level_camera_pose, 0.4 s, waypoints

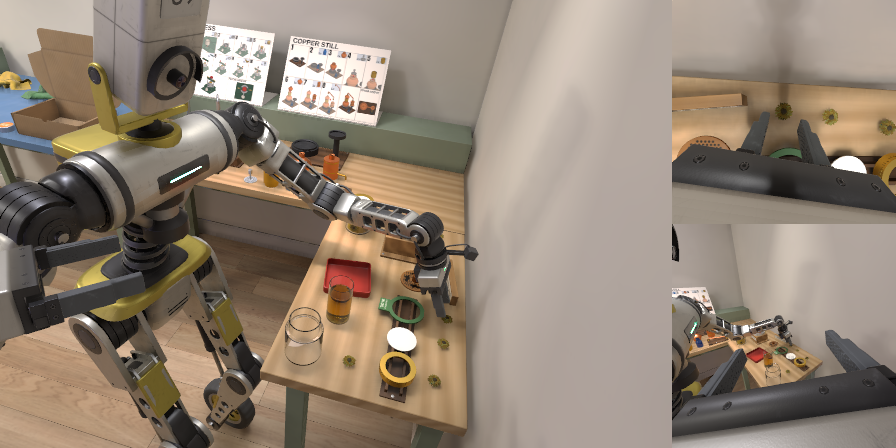R -218 320 356, 81 7 59, 58 -23 -78, 110. L 315 688 693, 37 92 -16, -40 0 -91, 40. Base. Camera 735, 5 57 82, 100 -9 0
R446580339581507559558477422110 L579672423537592484460500409040 B500500500

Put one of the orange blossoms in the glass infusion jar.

L582679422537592484460500409040
